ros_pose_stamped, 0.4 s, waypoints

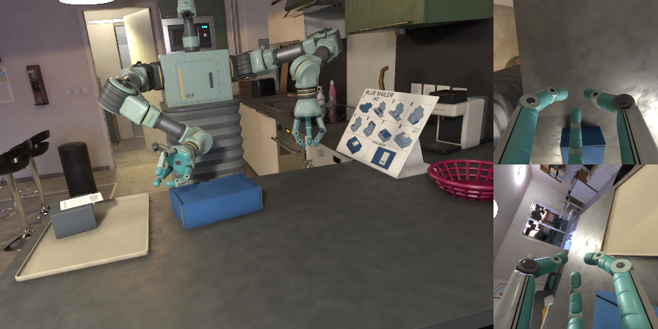R 608 -204 150, 80 -57 -20, -13 16 -98, 29, tips 0 -23 147, 20 11 146, -20 11 146. L 485 296 152, 3 2 -100, 82 57 4, 30, tips 0 23 147, 20 -12 146, -20 -12 147. Base. Camera 1535 -206 451, -92 24 -30, 28 96 -9
right_pose: {position: {x: 0.6084, y: -0.2039, z: 0.1499}, orientation: {x: -0.336, y: 0.698, z: -0.553, w: 0.307}}
right_gripper: {position: 0.0292}
right_thumb: {thumb_x: 0.0000, thumb_y: -0.0226, thumb_z: 0.1466}
right_index: {index_x: 0.0195, index_y: 0.0113, index_z: 0.1463}
right_middle: {middle_x: -0.0196, middle_y: 0.0114, middle_z: 0.1465}
left_pose: {position: {x: 0.4848, y: 0.2958, z: 0.1517}, orientation: {x: 0.464, y: 0.886, z: 0.016, w: 0.010}}
left_gripper: {position: 0.0300}
left_thumb: {thumb_x: 0.0000, thumb_y: 0.0229, thumb_z: 0.1467}
left_index: {index_x: 0.0198, index_y: -0.0115, index_z: 0.1464}
left_middle: {middle_x: -0.0200, middle_y: -0.0117, middle_z: 0.1467}
base: {forward: 0.0000, left: 0.0000, turn_left: 0.000}

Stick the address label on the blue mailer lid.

right_pose: {position: {x: 0.6087, y: -0.2029, z: 0.1497}, orientation: {x: -0.336, y: 0.698, z: -0.554, w: 0.306}}
right_gripper: {position: 0.0296}
right_index: {index_x: 0.0198, index_y: 0.0114, index_z: 0.1464}
right_middle: {middle_x: -0.0200, middle_y: 0.0115, middle_z: 0.1466}
left_pose: {position: {x: 0.4854, y: 0.2959, z: 0.1514}, orientation: {x: 0.464, y: 0.886, z: 0.015, w: 0.010}}
left_gripper: {position: 0.0292}
left_thumb: {thumb_x: 0.0000, thumb_y: 0.0230, thumb_z: 0.1463}
left_index: {index_x: 0.0200, index_y: -0.0115, index_z: 0.1463}
left_middle: {middle_x: -0.0199, middle_y: -0.0117, middle_z: 0.1468}
base: {forward: -0.0127, left: 0.0574, turn_left: -0.231}
